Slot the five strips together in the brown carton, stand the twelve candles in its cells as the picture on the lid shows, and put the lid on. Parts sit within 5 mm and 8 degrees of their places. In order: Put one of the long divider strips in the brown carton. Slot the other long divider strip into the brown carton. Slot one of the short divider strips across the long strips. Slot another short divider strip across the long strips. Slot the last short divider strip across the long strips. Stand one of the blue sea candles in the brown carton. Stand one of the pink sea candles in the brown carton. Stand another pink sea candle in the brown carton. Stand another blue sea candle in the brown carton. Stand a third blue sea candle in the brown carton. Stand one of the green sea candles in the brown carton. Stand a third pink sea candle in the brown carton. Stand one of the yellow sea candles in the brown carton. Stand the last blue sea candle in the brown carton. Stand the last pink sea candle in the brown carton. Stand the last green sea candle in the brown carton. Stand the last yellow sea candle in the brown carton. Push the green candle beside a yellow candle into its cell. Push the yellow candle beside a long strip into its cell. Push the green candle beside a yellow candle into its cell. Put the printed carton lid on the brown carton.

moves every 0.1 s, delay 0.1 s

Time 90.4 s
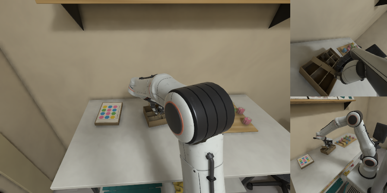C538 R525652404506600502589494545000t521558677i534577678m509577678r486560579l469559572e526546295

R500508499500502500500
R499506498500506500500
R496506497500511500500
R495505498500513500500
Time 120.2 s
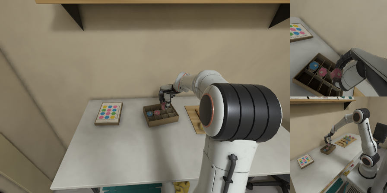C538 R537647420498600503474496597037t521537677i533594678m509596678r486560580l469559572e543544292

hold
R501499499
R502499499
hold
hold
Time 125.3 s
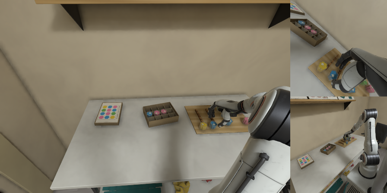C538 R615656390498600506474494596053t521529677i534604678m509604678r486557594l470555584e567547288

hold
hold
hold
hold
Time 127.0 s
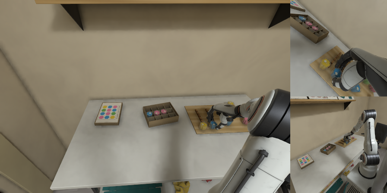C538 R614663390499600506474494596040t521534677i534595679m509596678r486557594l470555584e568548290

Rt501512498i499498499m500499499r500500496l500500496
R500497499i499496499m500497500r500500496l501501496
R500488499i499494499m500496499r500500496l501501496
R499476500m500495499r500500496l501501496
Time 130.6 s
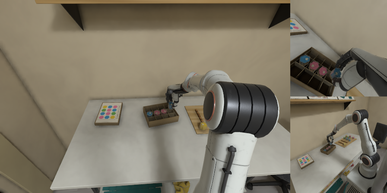C538 R550651423498600503474496597038t521536677i534595678m508596678r486561579l469560572e547547298

R500525499t501505499r499499502l501499502
R500524499
R500516499r500499502l501499502
R501507499t500505499
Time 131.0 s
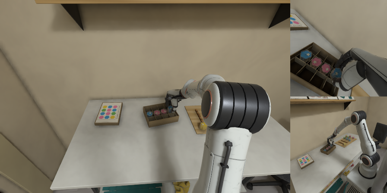C538 R550661423498600504474496596038t521536677i534595678m508596678r485560582l469559574e548549301

R500501499m500499500r500500501l501499502
Ri499498500r500500501
hold
hold
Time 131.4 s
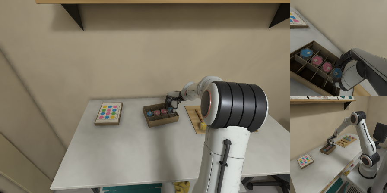C538 R550662423498600504474495596039t521536677i534596678m508596678r486560584l470557576e548549301

R500500499t500502500i500499500
Rt500499500m500499500
Ri500501500m500501500
Rt500499500i500502500m500502500
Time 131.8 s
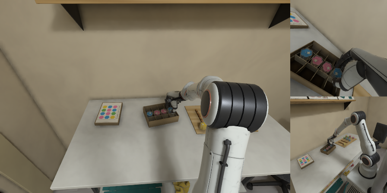C538 R550662423498600504474495596040t521535677i534596679m508596677r486560584l470557576e548549301

Rt500498500i500503500m500504500
Rt500497500i500503500m500504501
Rt500494500i500507500m500508501r500499503l500499502
Rt500496500i500505500m501509501r500498506l500500504
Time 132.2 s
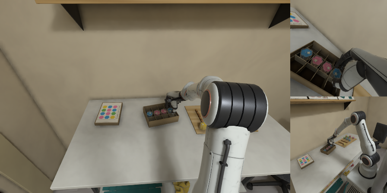C538 R550663423498600504474495596044t521533677i534599679m508598677r486560584l470557576e548549301

Ri500503499m501505500r500498506l500500504
Rm501500500r500499506l500500504
Rm500498500r500500503
Rr500500503l500500502
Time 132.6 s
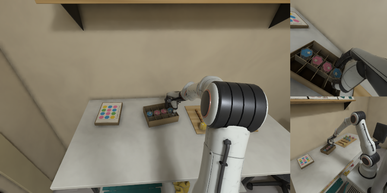C538 R550663423498600504474495596054t521529677i534603678m509605678r486557591l469557581e548549301

R501493499l501500502
R501483499500501500500
R507477497500504500500l501499501
R519479493500509500500l501499501
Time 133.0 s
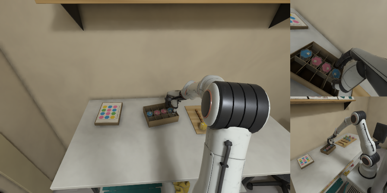C538 R550658423498600504476495597054t521529677i534603678m509604678r486557594l469557584e548547298

R534484490500513500500
R545488487500516500500
R548492485500518500500
R548494486500519499500
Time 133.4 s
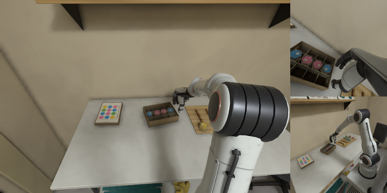C538 R563652419498600505493495600054t521529677i534603678m509604678r486557594l470556584e549545293

R547496486500519499500
R545496486500519499500
R545497486499519498500
R544498486499519498500
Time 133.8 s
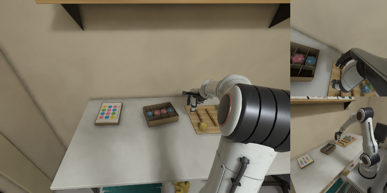C538 R586650413499600506526495596054t521529677i534603678m509604678r486557594l470556584e551543288

R544499487500519498500
R545500487500519498500
R545500487499519498500
R545500486499519498500
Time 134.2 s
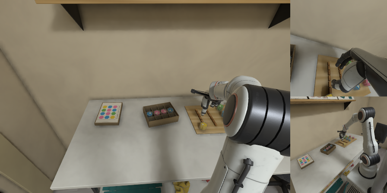C538 R606650407501600505552495585054t521529677i534603678m509604678r486557594l470556584e553543288

R546501486499519498500
R548502486499519498500
R548504486500519498500
R549506486500518498500
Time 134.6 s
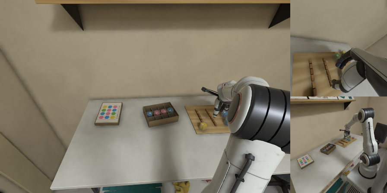C538 R627651401503600504575495566054t521529677i534603678m509604678r486557594l470556584e558545291

R541508488499515498500
R527511492499510498500
R513510496499505498500
R504505498
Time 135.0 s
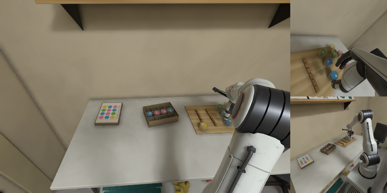C538 R642655397505600503586494551054t521529677i534603678m509604678r486557594l470556584e563548295

hold
hold
hold
hold
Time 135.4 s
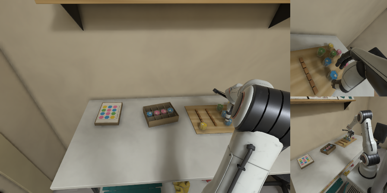C538 R642656397506600502586494550054t521529677i534603678m509604678r486557594l470556584e563549295

R498499499
hold
hold
hold
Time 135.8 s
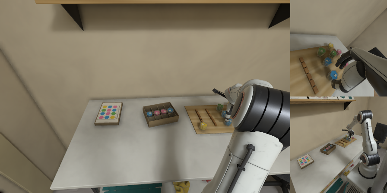C538 R642656397506600502586494550054t521529677i534603678m509604678r486557594l470556584e563548295

R498511499t500506500i500496501m500495500
R497520499
R498518499t500506500i500495500m500495500
R499508499t500505500i500493500m500495500
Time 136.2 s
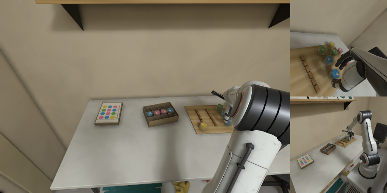C538 R642661397506600502586494550046t521533677i534601679m509600678r486557594l470556584e563549297

Rt500505500i500493500m500500499
Rt500505500i500494500m500501500
Rt500504499i499499499m500498499
Rt501507498i499497498m500495499r500500497l500500498
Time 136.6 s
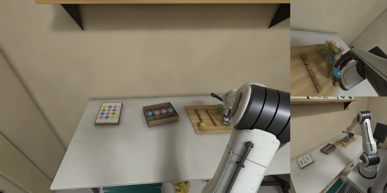C538 R641663397506600502586494550039t521537677i535596679m509599678r486557594l470556584e564550298

Rt501507498r500500496l501500496
R500497499t501508498i499495499r500500496
R500487499r500500496l501501496
R499476500m500496499r500500496l501501496
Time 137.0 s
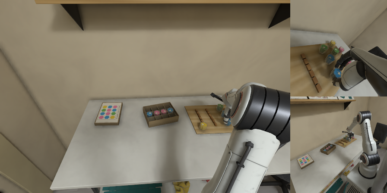C538 R641662396506600502586494550038t521537677i534596678m509597678r486557590l470556581e563549297

R496468500500501500500t501509498r500501496
R490466501i499495499r500501496l500501497
R475472506500502500500t501510498i499494499m500495499r500501496l500501497
R459479511500502500500r499501496l500501497
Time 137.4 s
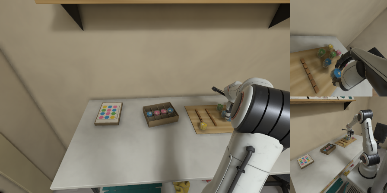C538 R638649397506600503587493549038t521538677i534596678m509597678r486558585l470557576e559546293

R449486513499503500500r499501497l500501497
R447490513499503501500t501511498r499501497
R446493514499503501500
R445494514499503501500r500502499l500501499
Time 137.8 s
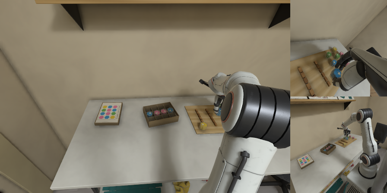C538 R617644403506600502589493545037t521537677i534595678m509597678r486559580l469559573e551545292

R445496514499503501500
R447497513500503501500
R447498514500503501500r500502499
R446498514499503501500
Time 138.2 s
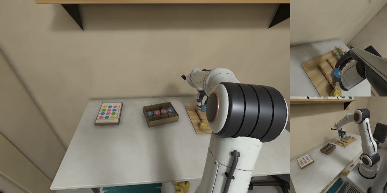C538 R593642410506600502591493540037t521538677i534595678m509597678r486560580l469560572e545545295

R445499514499503501500
R446499514499503501500
R446500514500503501500
R445500514500503501500
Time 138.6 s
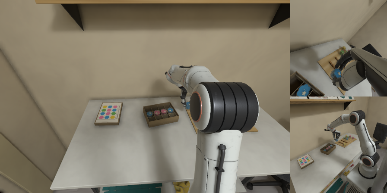C538 R573641415506600501593494536037t521538677i534595678m509597678r486561579l469560572e540547300

R446501513500503501500
R446502514499503501500
R447503514499503501500
R448504514500503501500
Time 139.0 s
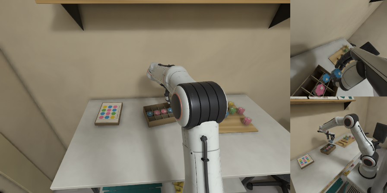C538 R546642423506600500595494530037t521538677i534595678m509597678r486561579l469560572e529555310

R449506513500502501500
R452508512500502501500
R466510509
R482511505500501501500
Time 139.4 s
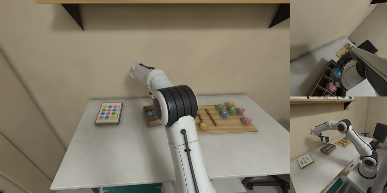C538 R524645428506600500596494526037t521538677i534595678m509597678r486561579l469560572e520564318

R493507501
R499502500
hold
hold
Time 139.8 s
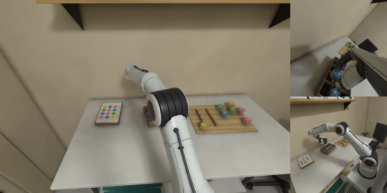C538 R521648430506600500597494526037t521538677i534595678m509597678r486561579l469560572e519566320

hold
hold
R502498499
hold
R502499499
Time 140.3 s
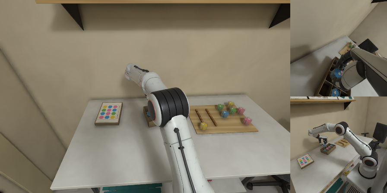C538 R521648429505600500596495526037t521538677i534595678m509597678r486561579l469560572e519565320

hold
hold
hold
R500501500t501508498i500497499
R500506500501500501500t500507498
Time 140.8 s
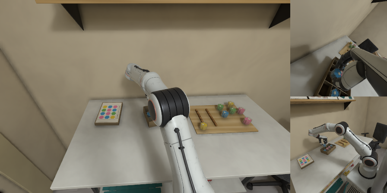C538 R521648429505600500596495526037t521538677i534595678m509597678r486561579l469560572e519565320

R500514500t500506499m499496499r499500500
R501521499t500506499i500498500r499499501l501499501
R500525499t500505499r500499502l501499502
R500524499m500497499r500499502l501499502
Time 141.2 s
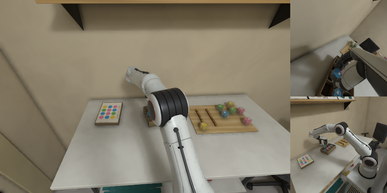C538 R521656430505600500597495526037t521537677i534595678m508597678r485561580l469559573e519567321

R501516499r500499502l501499502
R501507499
R501500499t500505499i500499499r500500502l501499502
hold
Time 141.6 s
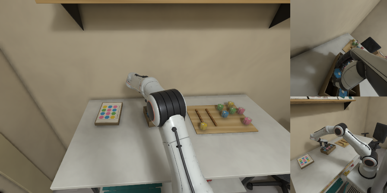C538 R521662430505600500597495526038t521537677i534595678m508597678r486559583l469558575e518568322

Rr500500501
hold
hold
Rt500503499i500499500m500498499
Rt500501500i500499500m500499500
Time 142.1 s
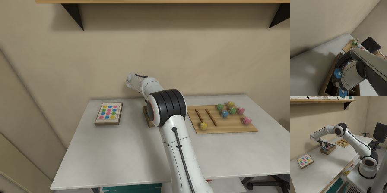C538 R521662430505600500597495526038t521537677i534595678m508597678r486559584l470557576e518568322

Rt500499500i500501500m500501500
Rt500499500i500502500m500502500
Rt500498500i500503500m500503500
Rt500498500i500504500m500503500
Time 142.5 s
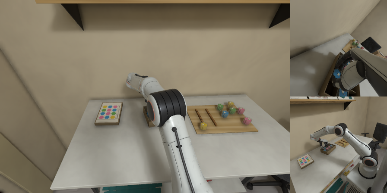C538 R521662430505600500597495526042t521535677i534596678m508599678r486559584l470557576e518568322

Rt500494500i500508500m500505500r500499502l500499502
Ri500508500r500499503l501498504
Ri500508500l501498504
Rr500500503l501498504
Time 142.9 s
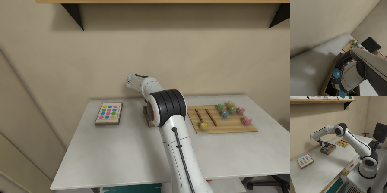C538 R521662430505600500597495526054t521529677i534604678m509604678r486558587l470555579e518568322

R501497499r500500503l500500503
R501488499i500501501r500500503l500500503
R504480499r500500503
R514479500500498500500i500498500r500500503l501501502
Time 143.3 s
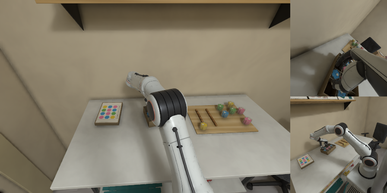C538 R522658430505600501597495526055t521529677i534607678m508604678r486558591l469555583e519567321

R528484500500496500500i500497500r500499502
R542488500500496500500r500499502
R550491500500495500500
R553493500500494500500i500499500
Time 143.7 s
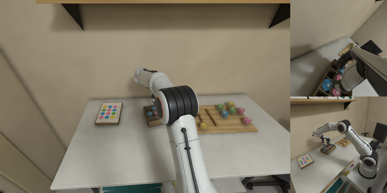C538 R538652430505600500594495532054t521529677i534604678m508604678r486557593l470556584e527561317

R552494500501494500500
R554495500501494499500
R553496500501494499500
R553497500501494500500
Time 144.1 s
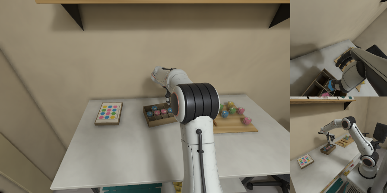C538 R561651431505600501591495542054t521529677i534604678m508604678r486557593l470556584e536556313

R553497500501494500500
R553498501501493499500
R552498501501493499500
R554499500501494499500
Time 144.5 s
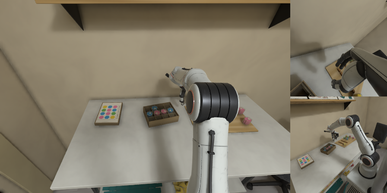C538 R584650431504600501586496551054t521529677i534604678m508604678r486557593l470556584e545555311

R554499500501494499500
R553499500501494499500
R553499501501494499500
R553500501501494499500
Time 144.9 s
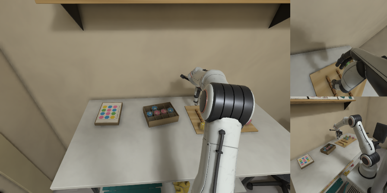C538 R605650431504600502581495558054t521529677i534604678m508604678r486557593l470556584e552556311

R554502500501494499500
R553502500501494500500
R553503501501494500500
R550504501502495499500
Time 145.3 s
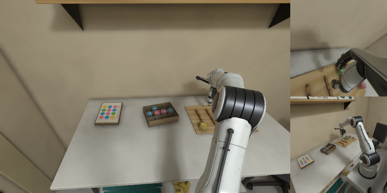C538 R631652432504600502574496567054t521529677i534604678m508604678r486557593l470556584e565562314

R544506500502496499500
R529509500501497499500
R515510500
R504505500
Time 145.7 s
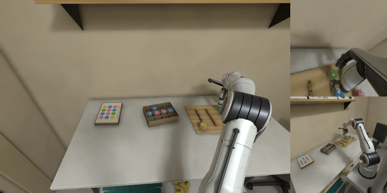C538 R645656432504600502571496570054t521529677i534604678m508604678r486557593l470556584e572567317

hold
R499499500
hold
R499502500t500504500i500495500m500496500
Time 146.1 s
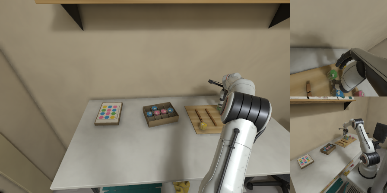C538 R645656433505600503571495570054t521529677i534604678m508604678r486557593l470556584e572567317

R498511500501499500500t500505500i500494500m500495500
R498518501t500505500i500494500m500495500
R499515500t500505500i500494500m500495500
R499506499t500504500i500499500m501495500
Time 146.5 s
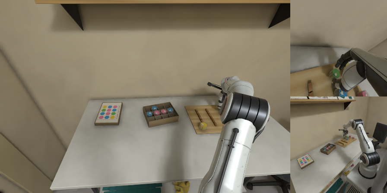C538 R645662433504600504570494571042t521534677i534597678m508598678r486557593l470556584e573569318

Rt500505500m501495500
R499499499t500499500m500495500
Rt500503499i500495499m500498499
Rt501507498i499493499m500497498r500500497l500500497
Rr500500496l501500496
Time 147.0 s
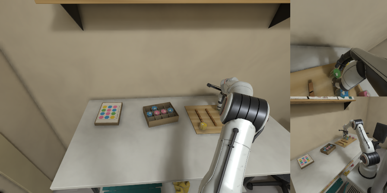C538 R645663433505600504570494571038t521536677i534595678m509595678r486557593l470556584e573569318

R499496499i499496499r500500496
R500486499r500500496l501501496
R499474499500501500500i500496499r500500496
R496466498t500508498r500501496l500501497
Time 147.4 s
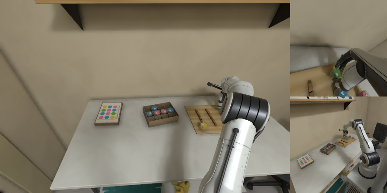C538 R645658433504600504571494570038t521536676i534595678m509595677r486557587l470557579e572568317

R488466496500502500500t501509498i500495499m499497499r500501496l500501497
R473472493500504500500t501510498r499501496l500501497
R458480490499505500500m500496499r499501496l500501497
R449487488499506500500r499501497l500501497
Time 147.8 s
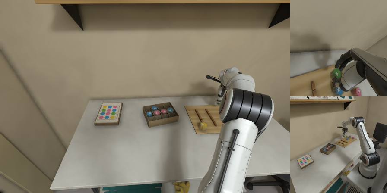C538 R634646431505600504575494566037t521537676i534595678m509595678r486558582l469558575e565560312

R448490487499506500500i499494499r500502497
R447493486499506500500
R447494486499506501500
R446495486499507501500r499502499l500501499
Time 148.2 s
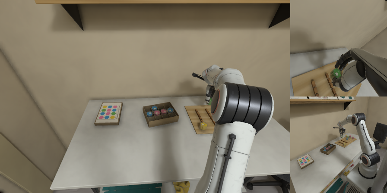C538 R614643426506600504580493560037t521537676i534595678m509595678r486560580l469559573e557553306

R446496486498507501500
R447497487498507501500
R447498487498507501500
R446499486499507501500
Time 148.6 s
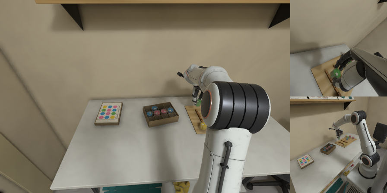C538 R588641420506600503587494549037t521537676i534595678m509595678r485561579l469560572e545547299

R447500486499506501500
R447500487498506501500
R447501487498507501500
R447502486499507501500
